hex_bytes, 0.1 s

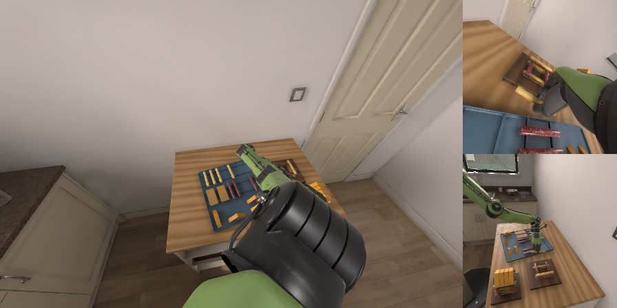R 197 740 572, 14 99 -2, 99 -14 6, 4, tips 16 33 124, 16 60 126, 7 45 66, -10 42 59. Base. Head -52 46. Camera 798, 0 72 69, 100 0 0

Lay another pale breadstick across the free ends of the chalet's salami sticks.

8259167FF7C17D97C5FFF800800800800800800800800800800800800800800800800800
